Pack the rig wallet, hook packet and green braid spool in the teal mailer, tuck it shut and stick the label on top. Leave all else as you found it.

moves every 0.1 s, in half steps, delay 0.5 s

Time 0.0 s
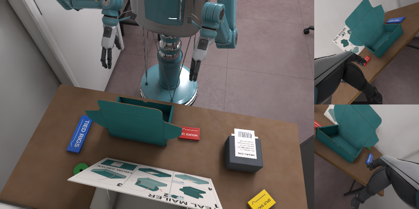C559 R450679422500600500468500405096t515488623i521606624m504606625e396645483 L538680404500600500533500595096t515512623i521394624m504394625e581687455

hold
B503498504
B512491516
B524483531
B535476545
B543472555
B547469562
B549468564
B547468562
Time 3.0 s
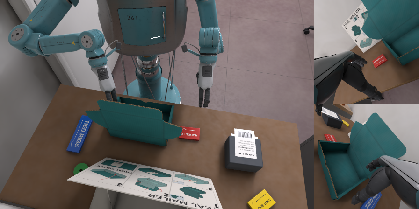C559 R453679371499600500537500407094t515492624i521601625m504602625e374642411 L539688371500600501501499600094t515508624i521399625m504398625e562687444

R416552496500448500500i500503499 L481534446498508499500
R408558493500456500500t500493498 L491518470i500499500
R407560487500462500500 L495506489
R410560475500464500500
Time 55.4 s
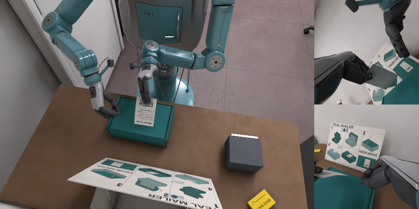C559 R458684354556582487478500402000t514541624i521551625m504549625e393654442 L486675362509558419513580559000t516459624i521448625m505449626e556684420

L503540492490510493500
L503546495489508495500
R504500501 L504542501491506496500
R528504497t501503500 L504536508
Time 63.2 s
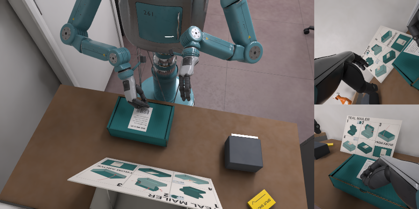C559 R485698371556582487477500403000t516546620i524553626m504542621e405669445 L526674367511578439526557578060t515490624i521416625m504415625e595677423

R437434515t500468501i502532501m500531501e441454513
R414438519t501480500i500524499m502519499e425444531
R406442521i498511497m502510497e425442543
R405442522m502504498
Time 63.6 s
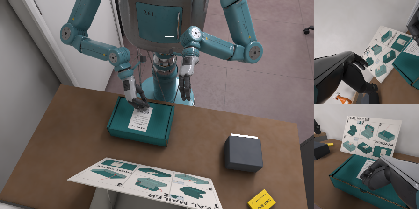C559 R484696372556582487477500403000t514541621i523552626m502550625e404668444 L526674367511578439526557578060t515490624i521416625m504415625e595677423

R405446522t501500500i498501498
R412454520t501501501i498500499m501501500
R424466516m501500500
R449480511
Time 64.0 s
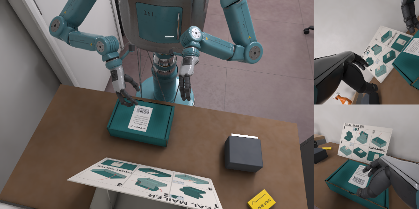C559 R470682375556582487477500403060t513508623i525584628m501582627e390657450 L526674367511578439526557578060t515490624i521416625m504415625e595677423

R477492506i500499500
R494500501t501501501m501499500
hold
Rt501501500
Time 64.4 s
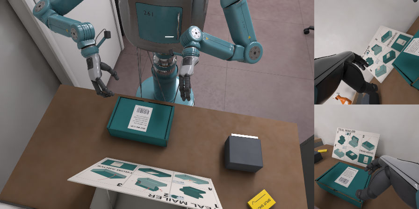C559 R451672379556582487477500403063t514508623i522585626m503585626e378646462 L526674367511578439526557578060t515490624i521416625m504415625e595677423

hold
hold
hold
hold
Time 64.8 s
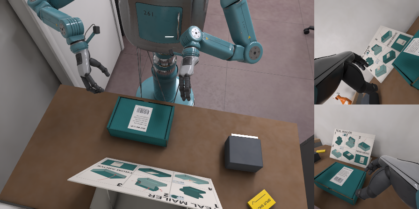C559 R446670380556582487477500403061t515509624i522585626m504585626e376644465 L526674367511578439526557578060t515490624i521416625m504415625e595677423

hold
hold
hold
hold
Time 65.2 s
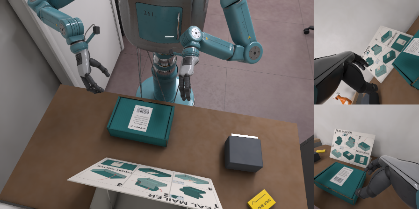C559 R446670380556582487477500403060t515510624i522585626m504584626e376644465 L526674367511578439526557578060t515490624i521416625m504415625e595677422

hold
hold
hold
hold
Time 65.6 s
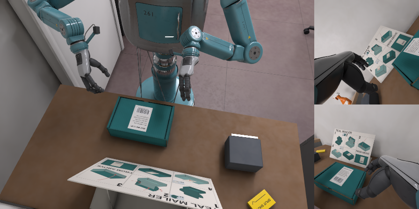C559 R446670380556582487477500403060t515509624i522585626m504584626e376644465 L526674367511578439526557578060t515490624i521416625m504415625e595677422

done
